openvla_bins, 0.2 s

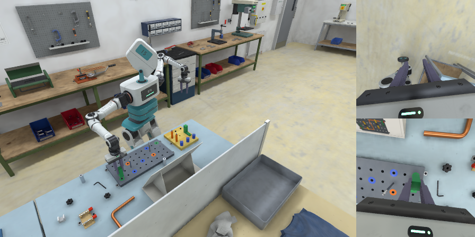R -393 353 1358, 1 83 55, -76 37 -53, 26. L 66 -284 2146, 2 83 56, 91 22 -35, 50. Base. Camera 1147, -2 -83 -56

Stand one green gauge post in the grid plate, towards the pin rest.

128 135 131 128 130 129 0 128 128 128 128 128 128 100 128 128 128
